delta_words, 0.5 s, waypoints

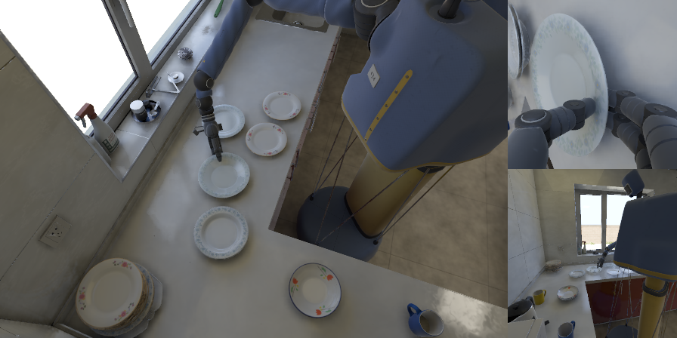R -189 1221 798, 21 72 -66, -21 70 69, 0, tips 0 -6 174, 15 15 177, -15 15 177. Base. Camera 1253, -2 86 51, 100 2 0

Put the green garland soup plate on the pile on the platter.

R up 20 away 5 tipnear 15 tipright 5t500522488i500483493m500482492 B500500500
